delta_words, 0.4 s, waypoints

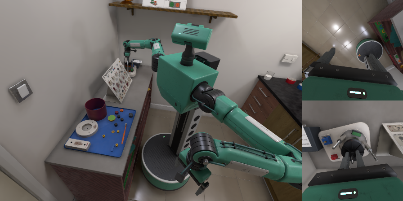R -225 739 1614, 1 100 0, -2 0 -100, 21. L 183 586 249, 0 100 0, -52 0 85, 110. Base. Camera 900, 4 63 77, 100 -7 0

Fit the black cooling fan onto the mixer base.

R right 0 tipaway 0 open 15 L right 0 tipaway 0 B500500500
